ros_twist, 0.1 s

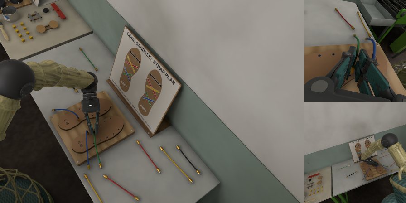R 637 -116 77, -31 -75 -58, -93 38 0, 10. Base. Camera 457 -715 1206, 37 43 -82, 83 -55 8

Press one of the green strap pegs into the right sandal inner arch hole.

twist: {linear: {x: 0.006, y: 0.022, z: 0.000}, angular: {x: 0.00, y: 0.00, z: 0.00}}
gripper: {position: 0.000}
cmd_vel: {linear: {x: 0.000, y: 0.000}, angular: {z: 0.00}}
